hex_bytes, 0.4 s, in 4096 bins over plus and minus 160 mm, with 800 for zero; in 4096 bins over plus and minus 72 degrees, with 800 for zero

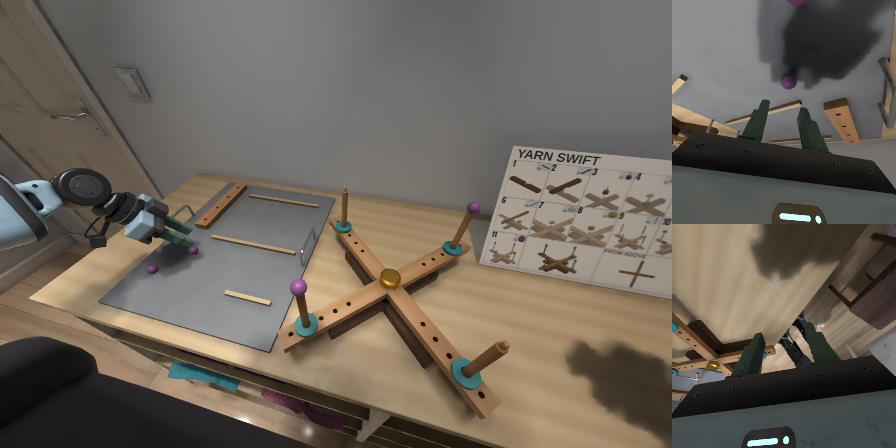R 448 259 92, -21 97 -11, 48 0 -87, 56. L -384 416 403, 43 86 26, -50 -1 86, 40. Base. Head 14 43. Camera 490, 0 68 73, 100 0 0

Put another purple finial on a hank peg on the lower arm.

8008008008008008007DF9008029858088097FAA25800800800800800
